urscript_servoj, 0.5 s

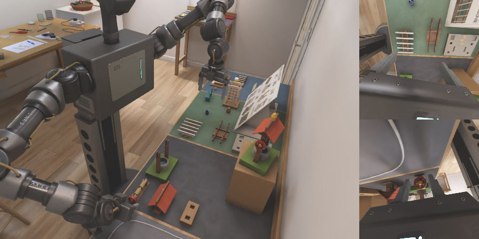R joints 84 68 -111 106 -43 31 30, 403 -318 29, -12 70 -70, -98 -17 0, 47. L joints 138 33 -124 128 -62 28 -90, 419 240 254, 0 0 -100, 100 0 0, 110. Torso joints 742. Base. Camera 808 -685 823, -41 69 -60, 83 55 6
servoj([1.4699, 1.1951, -1.9452, 1.8531, -0.7521, 0.5453, 0.5310]) # right
rq_move(146) # right
servoj([2.4086, 0.5784, -2.1620, 2.2341, -1.0842, 0.4870, -1.5763]) # left
rq_move(0) # left
set_torso([0.742])
set_base([0.000, 0.000, 0.0000])

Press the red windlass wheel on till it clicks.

servoj([1.4623, 1.1893, -1.9379, 1.8687, -0.7450, 0.5286, 0.5473]) # right
rq_move(198) # right
servoj([2.4082, 0.5793, -2.1627, 2.2337, -1.0846, 0.4864, -1.5778]) # left
set_base([0.000, 0.000, -0.0001])
